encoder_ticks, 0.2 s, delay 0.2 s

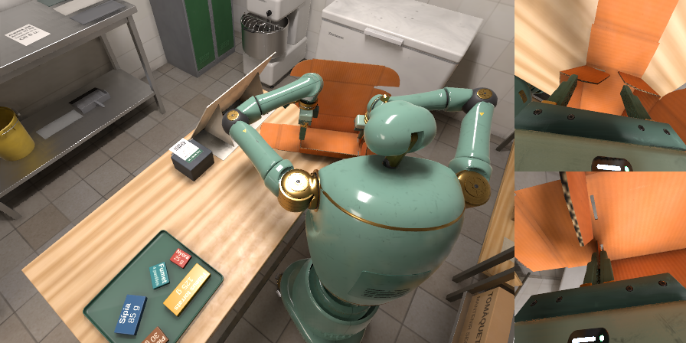R joints 128 27 -108 116 114 -90 123, 509 -90 42, 25 -3 -97, 13 99 0, 3. L joints 112 41 -79 111 145 -128 17, 493 170 100, -2 0 -100, 98 -17 -2, 79. Torso joints 164. Base. Camera -305 355 911, 59 0 -81, 0 -100 0
3500,2356,822,3371,3349,1018,3448,3,3318,2518,1153,3313,3702,588,2244,79,164,0,0,2048

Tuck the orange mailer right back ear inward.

3493,2351,820,3363,3364,1019,3435,0,3290,2480,1162,3229,3654,585,2193,79,163,0,0,2048
